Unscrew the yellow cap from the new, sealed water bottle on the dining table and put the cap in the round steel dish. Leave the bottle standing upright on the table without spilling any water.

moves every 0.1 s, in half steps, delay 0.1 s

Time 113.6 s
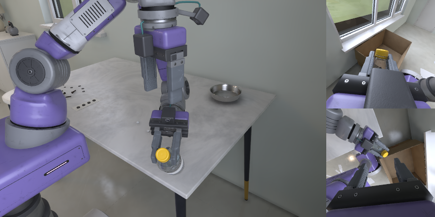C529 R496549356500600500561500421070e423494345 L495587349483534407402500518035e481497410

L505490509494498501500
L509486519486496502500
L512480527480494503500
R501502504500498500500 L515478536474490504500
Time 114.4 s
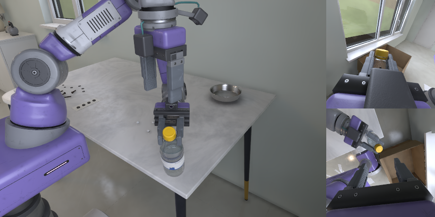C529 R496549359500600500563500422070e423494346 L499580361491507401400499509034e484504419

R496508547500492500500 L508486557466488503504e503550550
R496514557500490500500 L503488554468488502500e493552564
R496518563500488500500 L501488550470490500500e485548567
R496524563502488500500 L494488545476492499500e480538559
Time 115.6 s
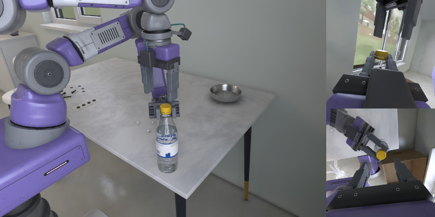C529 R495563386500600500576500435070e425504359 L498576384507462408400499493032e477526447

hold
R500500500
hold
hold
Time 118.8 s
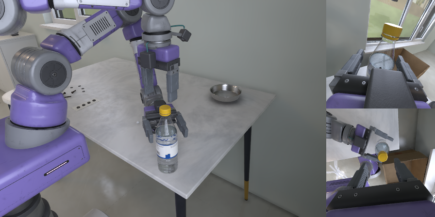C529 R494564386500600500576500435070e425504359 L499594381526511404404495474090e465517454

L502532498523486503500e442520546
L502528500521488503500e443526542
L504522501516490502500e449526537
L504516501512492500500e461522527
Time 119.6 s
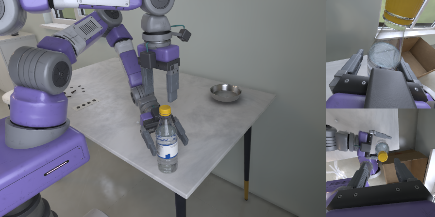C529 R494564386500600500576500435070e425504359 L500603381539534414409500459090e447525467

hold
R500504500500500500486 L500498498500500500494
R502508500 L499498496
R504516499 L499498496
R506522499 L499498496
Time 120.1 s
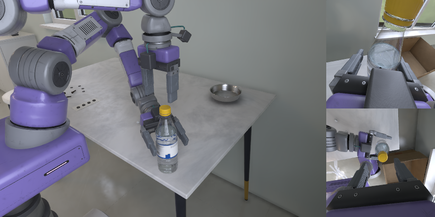C529 R495565386500600500576500435063e425505359 L500603380539534414409500459090e447525467

R506528501 L499498496500500500494
R508532501
R508532499 L500500500500500500494
R506526499
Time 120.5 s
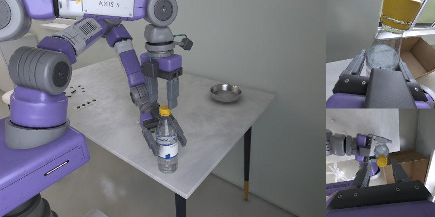C529 R496571386500600500576500435056e426507360 L500603380539534414409500459078e447525467

R504516501 L500500502500500500494
R502510500
L500500500500500500494
hold
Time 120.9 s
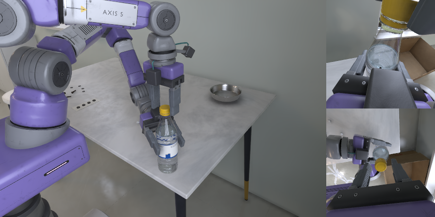C529 R497575386500600500576500435056e427510360 L500603380539534414409500459067e447525467

L500502500500500500494
hold
R500500500500500500460 L500502500500500500494
R500500500500500500460
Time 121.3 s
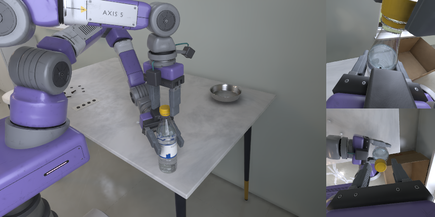C529 R497575386500600500576500435056e427509360 L500603380539534414409500459061e447525467

R500500502500500500460 L500502502500500500494
hold
R500502500500500500460
R502500500500500500467
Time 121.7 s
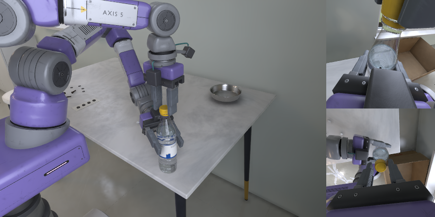C529 R497575386500600500576500435033e427510360 L500603380539534414409500459060e447525467

R502500500500498500500
R500500500500488500500
R500500500500476500500
R500500500500466500500
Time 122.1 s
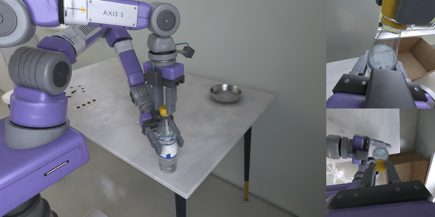C529 R497575386500600500578500438030e427510360 L500603380540534415409500458060e446526468

R500500500500458500500 L500502498500504502504
R500500500500446500500
R498500500500434500500
R500502500500424500500 L499502496500506500500
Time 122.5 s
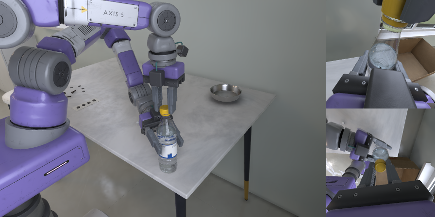C529 R497575386500600500592500461030e428509359 L500603380541534415410500456059e445526468

R500502500500416500500
R500502500500408500500
R500502500500402500500
R500502500500400500500
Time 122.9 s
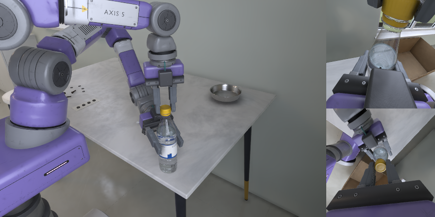C529 R497575386500600500598500522030e429509357 L500603380539534414409500458059e446525467

R500502500500400500500
R500502500500398500500
R500502500500398502500
R500502500500400502500
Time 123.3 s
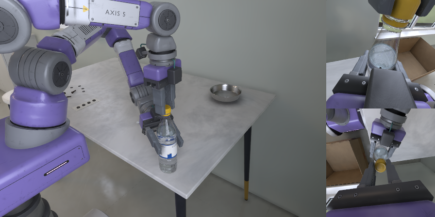C529 R497575386500600500555500584030e430509354 L500603380539534414409500459059e446525467

R500504502500400500500
R500504500500400500500
R500504500500398502500
R500504500500398502500
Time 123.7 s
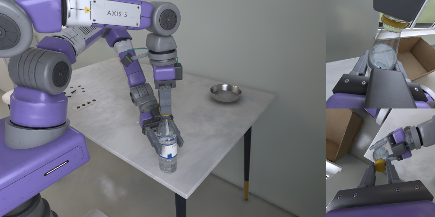C529 R497575386500600500482500598030e431510352 L500603380539534414409500458059e447525467

R500504500500400500500
R500504500500400500500
R500504500500400502500
R500504500500398500500
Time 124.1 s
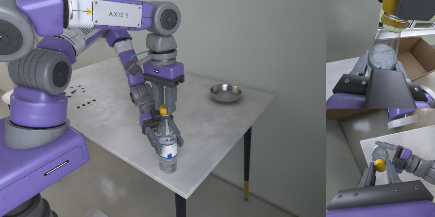C529 R497574386500600500418500558030e432510350 L500603380539534414409500458059e447525467

R500504500500398500500
R500506500500400500500
R500506502500400500500
R500506500500398500500
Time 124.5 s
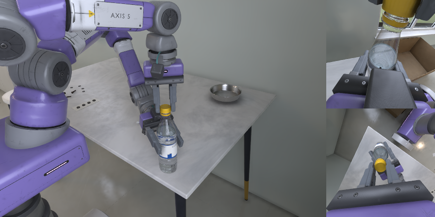C529 R497574386500600500401500485030e433511348 L500603380539534414409500458059e447525467

R500506500500398500500
R500506500500400500500
R500506502500402500500
R500506500500414502500
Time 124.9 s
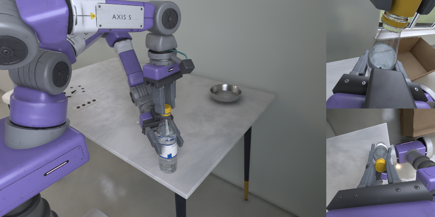C529 R497574386500600500439500420030e434512346 L500603380539534414409500459059e447525467

R500506500500432502500
R500506500500450500500
R498506500500466500500
R500506500500484500500
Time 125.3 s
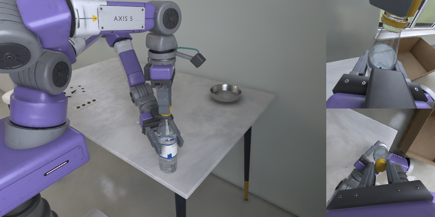C529 R497574386500600500489500401030e435514345 L500603380539534414409500459059e447525467

hold
hold
R500506500500500502530
hold
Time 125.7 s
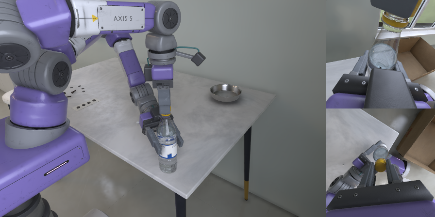C529 R497574386500600500496500400030e435514345 L500603380539534414409500459059e447525467

hold
R500506500500502500500
R500502500
hold
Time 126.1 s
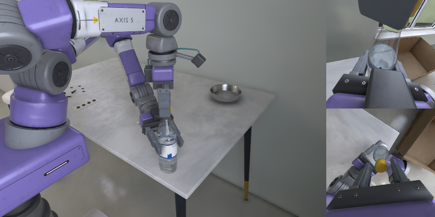C529 R497575386500600500496500400059e435514345 L500603380539534414409500459059e447525467

hold
R500492498
R500482498
R499468496
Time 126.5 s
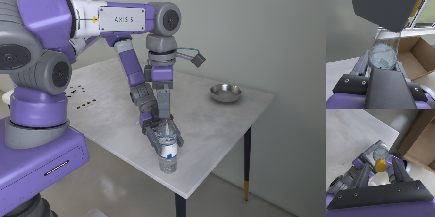C529 R497574386500600500496500400060e435514344 L500603380539534414409500459059e447525467

R495454491 L500500498
R482448472 L500492500
R471452451 L502482502
R461460435 L505466509500498500500
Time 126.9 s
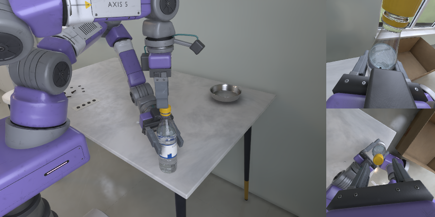C529 R495565383500600500496500400060e433508342 L500602380539534415409500459059e446525467

R456468427 L512458527500494500500
R454474426 L522464556500490500500
R456476429 L533478580500484500500
R464480442 L539492596500482500500
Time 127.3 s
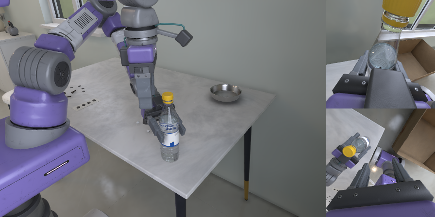C529 R486558368500600500496500400060e425494325 L503595387543535416411500455059e444514465

R472484455 L542498601498480498500
R482490468 L542498603500478498500
R489494479 L542500603500476500500
L540500604500472500500
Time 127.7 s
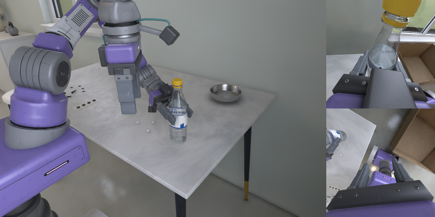C529 R480554357500600500496500400060e418488315 L512594408555534424419500442059e440511465

R498500498 L539498606500470500500e488502504
L537498608500466500500e505492495
L535498606500464500500e518484487
L532500603500464500500e524488487
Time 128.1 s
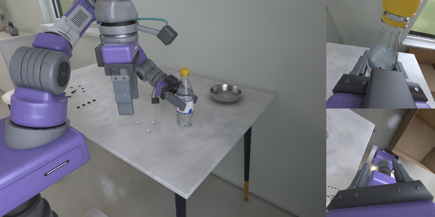C529 R479554356500600500496500400060e417487314 L520594432570534438434500425059e438511465

L530500601500464500500e526490486
L527498597502462500500e528490484
L525498595502462500500e530492484
L521498592500462500500e528496486
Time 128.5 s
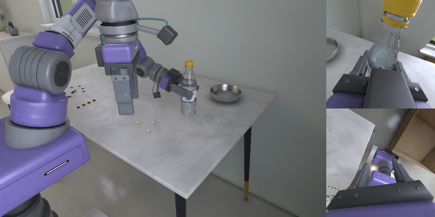C529 R479554356500600500496500400060e417487314 L527594455585534460457500410059e444509462

L518498590500464500500e526498486
L516498587500464500500e526498486
L516498585500462500500e528500486
L513498583500462500500e525502489
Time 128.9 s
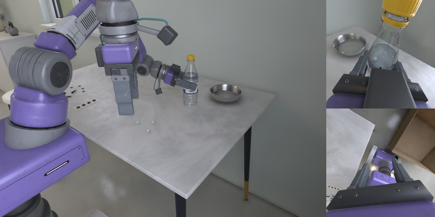C529 R479554356500600500496500400060e417488314 L531594475593534484483500401059e450509459

L511498583502462500500
L509498582500462502500
L509500580500462502500e519506493
L509500578500464500500e523508491
